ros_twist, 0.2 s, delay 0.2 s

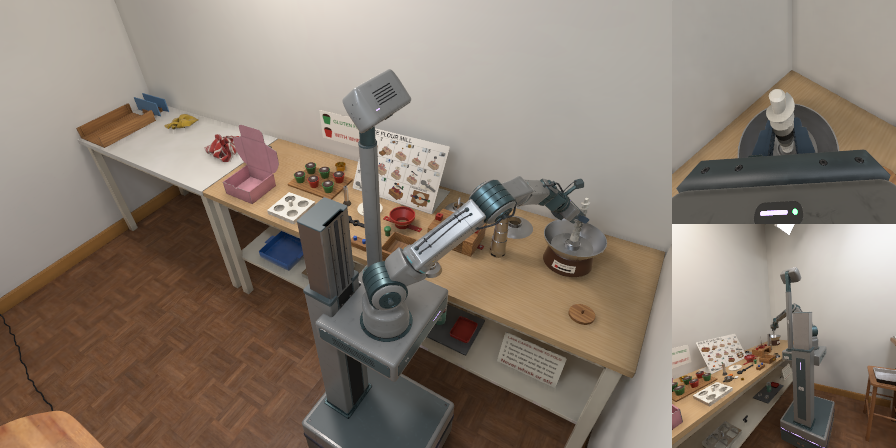R 437 678 1000, 53 55 -64, 72 -69 0, 24. Base. Camera 560 -749 2069, -51 58 -64, 80 59 -10

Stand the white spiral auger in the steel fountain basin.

twist: {linear: {x: -0.001, y: 0.005, z: -0.020}, angular: {x: 0.00, y: 0.00, z: 0.00}}
gripper: {position: 0.015}
cmd_vel: {linear: {x: 0.000, y: 0.000}, angular: {z: 0.00}}
